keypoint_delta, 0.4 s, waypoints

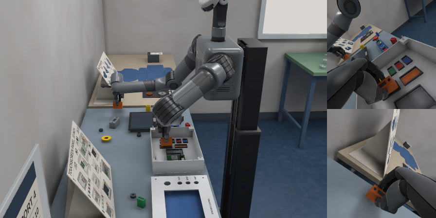R -295 868 2043, -1 100 0, 0 0 100, 17, tips 17 30 123, 25 64 124, 6 64 124, -14 43 56. L 19 869 1569, 3 100 0, 6 0 -100, 17, tips 17 -30 123, 25 -63 124, 6 -63 124, -14 -43 56. Base. Camera 928, 0 41 91, 100 -1 0

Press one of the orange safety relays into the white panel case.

R500499500500501515500501484t502519494i499491497m500491496r500500500 L504504509487498502489500472t502482494i499510497m500508497r500500500
